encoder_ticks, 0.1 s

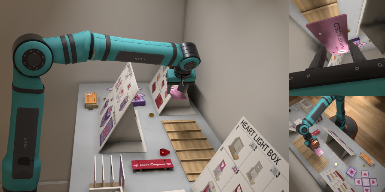R joints 2 3 96 36 76 -86, 717 108 209, 14 56 -82, -97 23 0, 57. Base. Camera 46 -1157 727, 36 86 -36, 93 -37 3
2067,2080,3138,2455,2912,1074,57,0,0,2048

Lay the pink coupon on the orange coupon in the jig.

2008,2048,3127,2448,2914,1148,45,0,0,2048
